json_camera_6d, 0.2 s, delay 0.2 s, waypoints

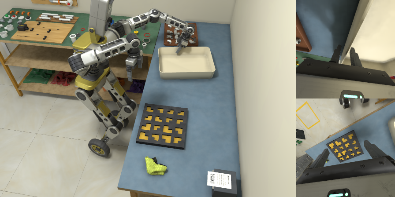R -71 -145 1440, 2 68 73, 41 -67 62, 110. L 230 -380 2052, -41 66 63, 1 70 -72, 28. Base. Camera 1292, -2 -68 -73
{"right": {"position": [-0.071, -0.145, 1.440], "rotation": [-0.910, -0.291, 0.294, 0.414, -0.669, 0.617], "gripper": 0.110}, "left": {"position": [0.230, -0.380, 2.052], "rotation": [0.911, 0.287, 0.296, 0.014, 0.696, -0.718], "gripper": 0.028}, "base": [0.000, 0.000, 0.000]}

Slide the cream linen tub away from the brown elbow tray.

{"right": {"position": [-0.071, -0.145, 1.440], "rotation": [-0.910, -0.291, 0.294, 0.414, -0.670, 0.617], "gripper": 0.110}, "left": {"position": [0.231, -0.380, 2.052], "rotation": [0.914, 0.290, 0.285, 0.004, 0.694, -0.720], "gripper": 0.000}, "base": [0.000, 0.000, 0.000]}
